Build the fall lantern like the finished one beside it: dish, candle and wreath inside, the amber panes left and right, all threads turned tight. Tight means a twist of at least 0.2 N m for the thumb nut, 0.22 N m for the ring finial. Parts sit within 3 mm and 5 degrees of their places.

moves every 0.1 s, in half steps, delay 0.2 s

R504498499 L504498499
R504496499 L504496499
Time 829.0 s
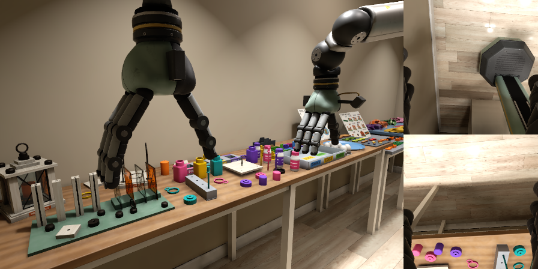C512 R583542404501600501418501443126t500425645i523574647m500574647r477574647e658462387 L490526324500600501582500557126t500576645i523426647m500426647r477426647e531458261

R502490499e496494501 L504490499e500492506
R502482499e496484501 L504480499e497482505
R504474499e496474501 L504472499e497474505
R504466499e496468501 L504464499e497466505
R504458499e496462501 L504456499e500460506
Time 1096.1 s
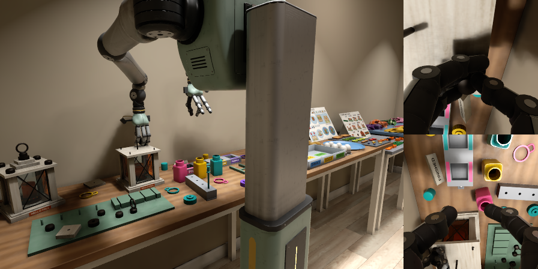C512 R488531540500600500563500422030t500476645i523603629m500523646r477601631e555431555 L421563529499600501443498582008t500509642i523509639m500483647r477484647e423462460

hold
L503504497500516500500t500479489m500520491r500523489
L504504499500530500500
L503504497500524500500
L505504497
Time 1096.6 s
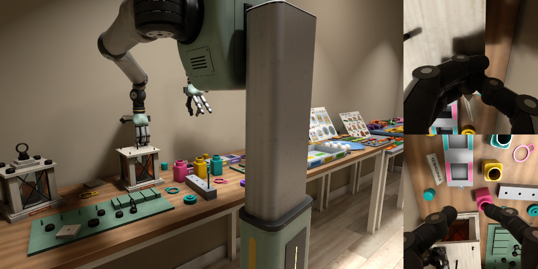C512 R488531540500600500563500422030t500476645i523603629m500523646r477601631e555430555 L421563529499600502452498588008t500509642i523509639m500484646r477484647e423462460

L505504497498504499500
hold
hold
L506504498500518500500
L506504498500530500500
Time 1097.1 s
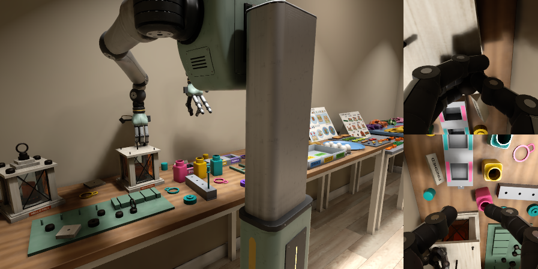C512 R488531540500600500563500422030t500476645i523603629m500523646r477601631e555431555 L421563529499600501458499591007t500509642i523509639m500485646r477484647e424461461

L506504498500524500500
Lt500481490m500515494r500525488
hold
Lm500513495
Lt500485493m500509497r500519492
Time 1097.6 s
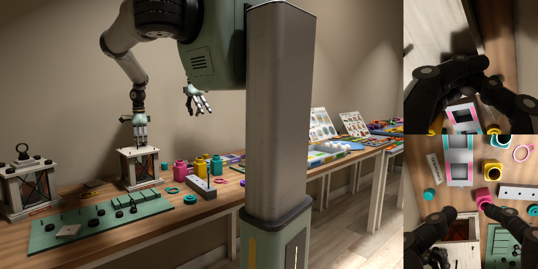C512 R488531540500600500563500422030t500476645i523603629m500523646r477601631e555431555 L420563529499600501471499596002t500508642i523509639m500489645r477484646e425460461

Lt500495498m500503499r500507498
Lt500500499m500499500r500499500
Lt500501500i500499500
hold
Lt500501500i500498500m500500499r500500499
Lt500503500i500496500m500498499r500498499
Lt500510501i500487503m500492500r500494499
Lt500516503i500479506m500487502r500491500
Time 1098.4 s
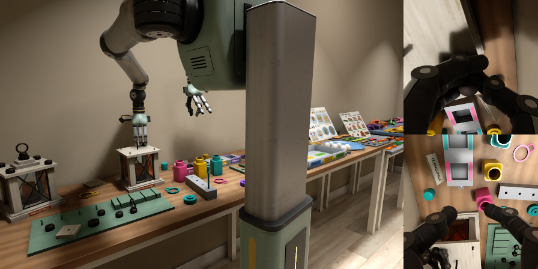C512 R488531540500600500563500422030t500476645i523603629m500523646r477601631e555431555 L420563530499600501472499596007t500510642i523507639m500486644r477481646e425460461

Lt500519503i500478506m500486502
Lt500517503i500481505m500493502r500497501
Lt500505501i500487503m500499501
Lt500499501
Lt500496500
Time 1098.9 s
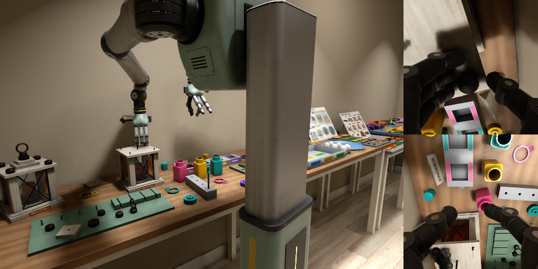C512 R489531541500600500563500422030t500476645i523603629m500523646r477601631e555430555 L421564530499600501472499596038t500529645i523481646m500473646r477475646e425461461

Li500498500m500501500
hold
Lm500501500
L499500496t500498500m500502500r500501500
L499494496t500498499m500501500
L498488494502492499500t500495499i500502500m500502500r500502500
L500490492502454499500t500499500i500500501m500502500
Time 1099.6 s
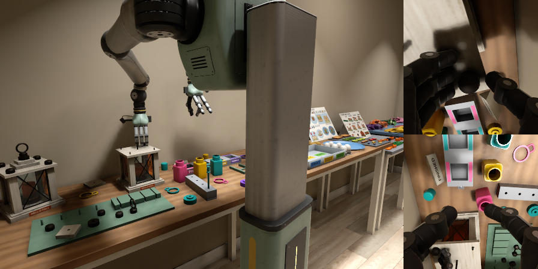C512 R489531541500600500563500422030t500476645i523603629m500523646r477601631e555431555 L421564530499600500472499596032t500525645i523477646m500475647r477475647e425461461

L503496489500414500500i500500501
L505500488500396500500i500499500
L506502490500400500500t500501500m500501500
L504506493500438500500
L502506493500476500500
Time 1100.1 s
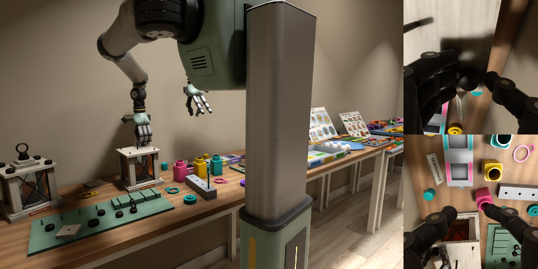C512 R488531541500600500563500422030t500476645i523603629m500523646r477601631e555430555 L422563529499600501421499562029t500523645i523477647m500477646r477477646e422465458

L501502496
L501500496500500500500
hold
hold
hold
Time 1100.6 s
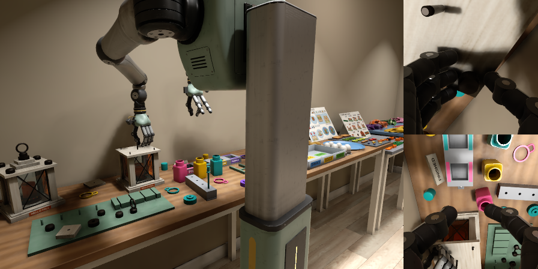C512 R489531541500600500563500422030t500476645i523603629m500523646r477601631e555430555 L422564528499600501411499545029t500524645i523477646m500477646r477477646e422466458

L501496496
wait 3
Lt500497500i500503500m500503500r500503500
Lt500495500i500505500m500505500r500505500
hold
Lt500495500i500505500m500505500r500505500
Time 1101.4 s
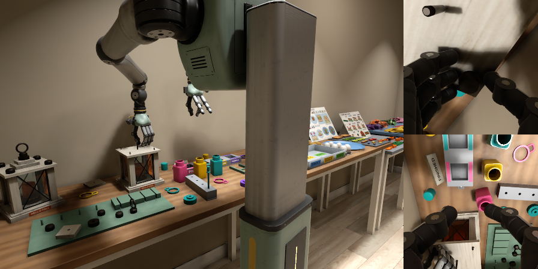C512 R489531541500600500563500422030t500476645i523603629m500523646r477601631e555430555 L422564528499600501411499546025t500522645i523479646m500479646r477479647e422466458

Lt500495500i500505500m500505500r500505500
Lt500495500i500505500m500501500r500505500
Lt500498500i500505500m500499500r500505500
L499498498t500501500i500505500r500505500
Li500505500r500500499
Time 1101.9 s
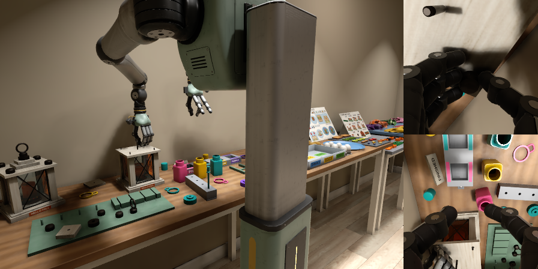C512 R489531541500600500563500422030t500476645i523603629m500523646r477601631e555430555 L422563528499600501411499546018t500517645i523486646m500482647r477485647e422466458

Li500505500
Li500505500r500500499
Li500505500
Lt500494498i500502499m500504499r500503499
Lt500482492i500507496m500510496r500509497
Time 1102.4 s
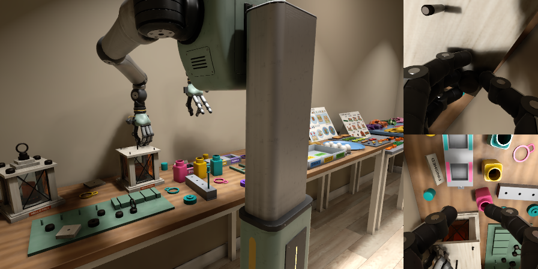C512 R489531541500600500563500422030t500476645i523603629m500523646r477601631e555430555 L422564528499600501411499546020t500519645i523493647m500481647r477485646e422466458

L501498496t500471485i500512493m500517494r500515494
Lt500470483i500513493m500518493r500517493
Lt500473484m500519492r500518492
Lt500475485i500505498m500520492r500519492
Lt500478488r500521491
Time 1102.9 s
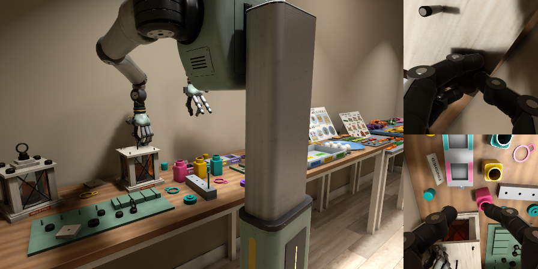C512 R488531541500600500563500422030t500476645i523603629m500523646r477601631e555430555 L422563528499600501411499546010t500510642i523506640m500482646r477485647e422466458

Lm500520492
hold
Lt500481489i500499500
hold
hold
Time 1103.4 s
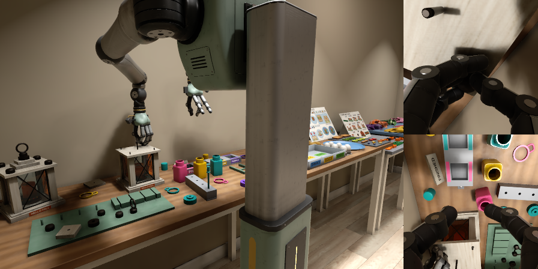C512 R488531540500600500563500422030t500476645i523603629m500523646r477601631e555430555 L422563528499600501411499546006t500508641i523508639m500485646r477486646e422466458

L502506499500514500500
L502508499500528500500
L502508499500534500500t500481490r500521490
L502508499500534500500
L502508499500536500500
L502508499500536500500
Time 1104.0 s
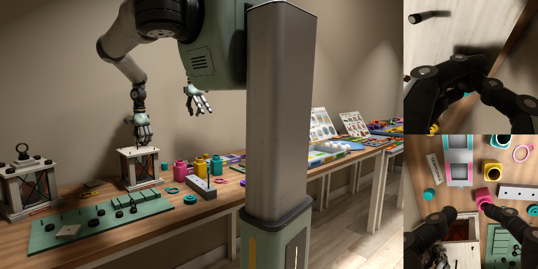C512 R489531540500600500563500422030t500476645i523603629m500523646r477601631e555431555 L422563528499600501421498561005t500508641i523507639m500485646r477486646e422464459

L502508499498536501500t500479487m500516494r500517493
L504508499498534501500
L504508499500524500500
hold
hold
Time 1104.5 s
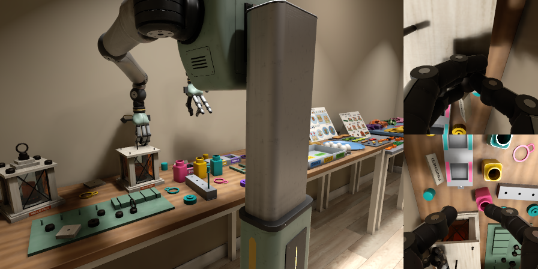C512 R489531540500600500563500422030t500476645i523603629m500523646r477601631e555431555 L421563529499600501442498581005t500508641i523507639m500484646r477486646e423463459

L503508497498518501500
L504508499498532501500
L503508497500526500500
hold
hold
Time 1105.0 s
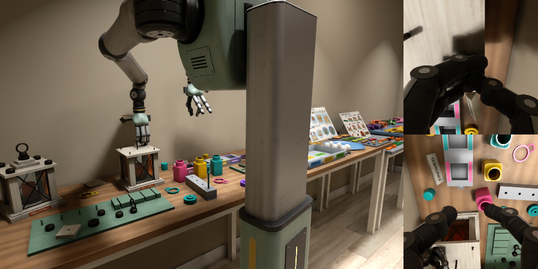C512 R489531540500600500563500422030t500476645i523603629m500523646r477601631e555431555 L421563530500600501454499589006t500508641i523507639m500484646r477486646e423462460

Lt500484491m500513495r500513495
Lt500494497m500504498r500505498
Lt500501500m500499500r500499500
Li500499500
Lt500501500i500498500r500499500
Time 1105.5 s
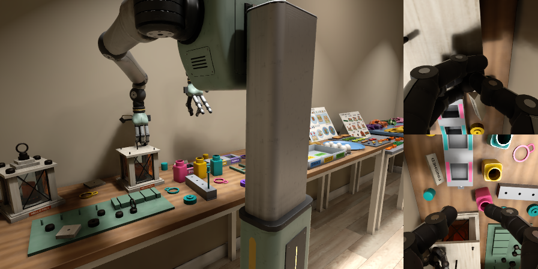C512 R489531540500600500563500422030t500476645i523603629m500523646r477601631e555431555 L421563530500600502455498589006t500508641i523507639m500483646r477486646e423462460

Lt500502500m500499500r500499500
Lt500504501i500496501m500498500r500497500
Lt500511502i500487503m500493500r500492500
L505506497t500518504i500479505m500490500r500490500
L505504497t500521505i500478506m500494500r500491500
Lt500519504i500482505m500498500r500497500
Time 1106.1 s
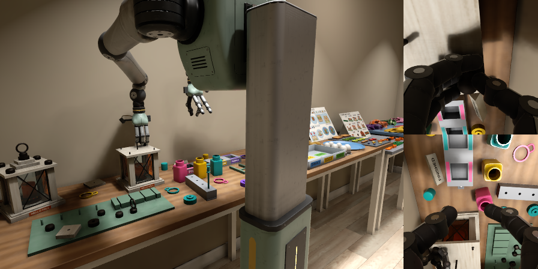C512 R488531540500600500563500422030t500476645i523603629m500523646r477601631e555431555 L421564530500600501456499590021t500516642i523496642m500477646r477478646e424462460

Lt500505502r500500501
Lt500498500i500494501
Lm500500501r500502501
Lm500501500r500502500
Lm500502500
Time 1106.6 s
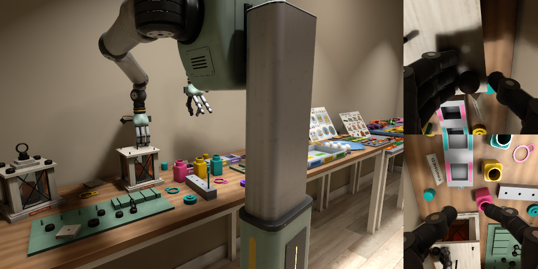C512 R489531540500600500563500422030t500476645i523603629m500523646r477601631e555430555 L422564529500600501456499590035t500527645i523478646m500475646r477476647e424462460

Lt500498500
L501496496t500502500i500496500m500499500r500498500
L501476496
L500454492500498500500
L497436472500486500500e472454478
L492432444500472500500
L488448414500456500500e437460432
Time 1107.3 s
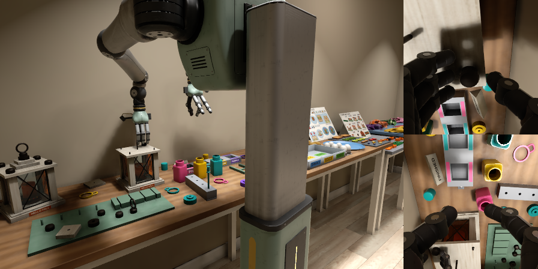C512 R488531541500600500563500422030t500476645i523603629m500523646r477601631e555430555 L422558529500600501455499589035t500527645i523474646m500475647r477475647e420456457

L486476390500446500500e433476418
L483494380499444498500e435492409
L486506382499446498500
L486516384499448498500
L487526386498448499500
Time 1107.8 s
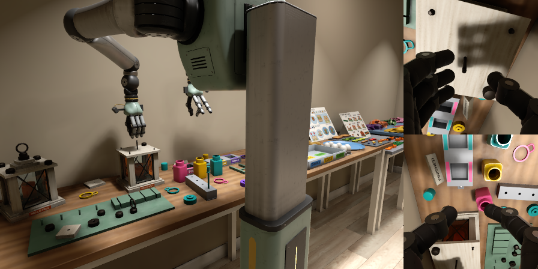C512 R488531540500600500563500422030t500476645i523603629m500523646r477601631e555431555 L418549503499600502421498561036t500528645i523474646m500474647r477475647e401451433

L488536390498448499500
L486544392500448500500
L487552396500448500500
L488560400500448500500
L490566406500450500500
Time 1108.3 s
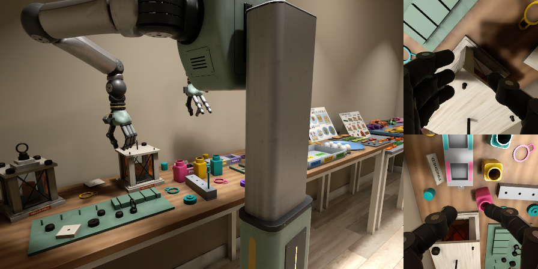C512 R488531540500600500563500422030t500476645i523603629m500523646r477601631e555431555 L414559474499600502401499517036t500528645i523474646m500474647r477475647e392459407

L488570408498450501500
L489574410500448500500
L492574413500448500500
L492570415500452500500
L491562424500458500500
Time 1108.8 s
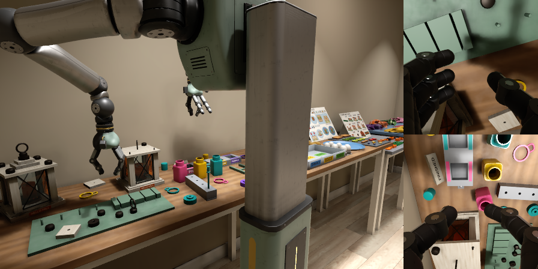C512 R488531540500600500563500422030t500476645i523603629m500523646r477601631e555431555 L410578449499600501405500469036t500528645i523474646m500474647r477475647e392470386

L493548440500466500500
L495534458500476500500
L501518479500488500500
L502504493500496500500
hold
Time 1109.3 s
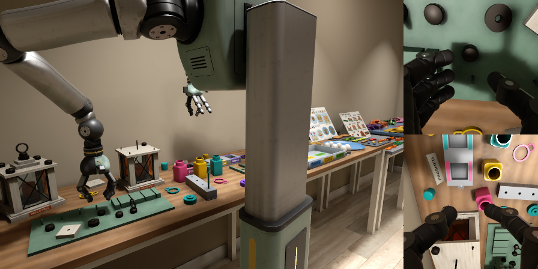C512 R488531540501600500563500422030t500476645i523603629m500523646r477601631e555431555 L408592433500600501420500440036t500528645i523474646m500474647r477475647e394474375

hold
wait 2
L502498501
L503498503
L503498503
hold
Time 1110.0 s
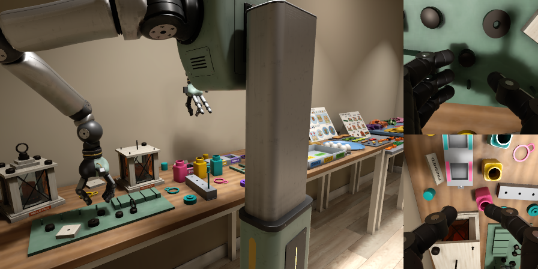C512 R488531540501600500563500422030t500476645i523603629m500523646r477601631e555431555 L408592433500600501420500440036t500528645i523474646m500474647r477475647e394474375

hold
hold
L508512498
L512528499
L510536499
L506536498
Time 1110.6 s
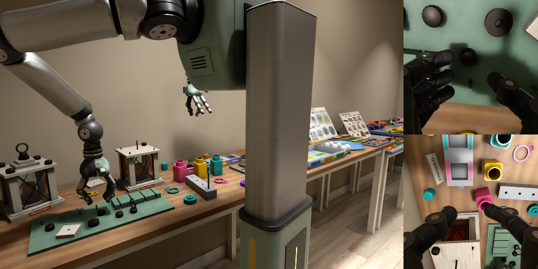C512 R488531540501600500563500422030t500476645i523603629m500523646r477601631e555431555 L409594433500600501420500440036t500528645i523474646m500474647r477474647e394476377

L503534497e500514516
L502528499e500510516
L500512500
L504502499
hold
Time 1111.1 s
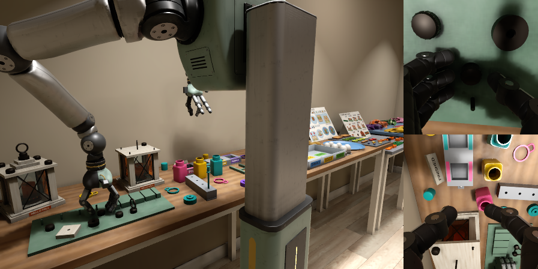C512 R488531540501600500563500422030t500476645i523603629m500523646r477601631e555431555 L409603434500600501420500440036t500528645i523474646m500474647r477474647e395479380

hold
Lt500498500i500501500m500502500r500502500
Lt500495500i500505500m500505500r500506500
Li500508500
Lt500495500i500504500m500505500r500506500
Lt500495500i500504500m500505500r500505500
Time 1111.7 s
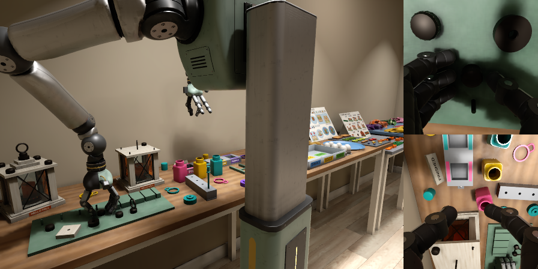C512 R488531540501600500563500422030t500476645i523603629m500523646r477601631e555430555 L410603434500600501420500440029t500525645i523477646m500478647r477478647e395480380

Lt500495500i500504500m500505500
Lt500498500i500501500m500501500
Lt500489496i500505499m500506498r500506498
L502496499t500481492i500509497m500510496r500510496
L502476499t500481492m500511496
